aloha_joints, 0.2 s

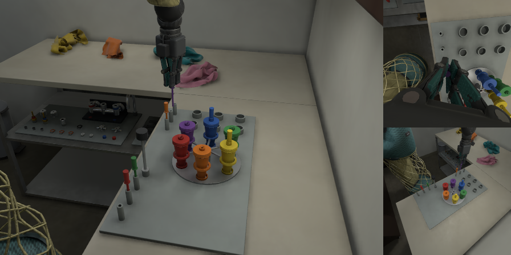R joints 132 14 30 100 -43 -48 12, 756 -88 187, 0 0 -100, 53 -85 0, 7. Torso joints 655. Camera 392 -1030 627, 36 77 -53, 91 -42 0
[2.305, 0.245, 0.519, 1.746, -0.756, -0.839, 0.206, 0.06, 0.655]

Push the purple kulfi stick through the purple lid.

[2.352, 0.317, 0.492, 1.778, -0.767, -0.871, 0.161, 0.00, 0.653]
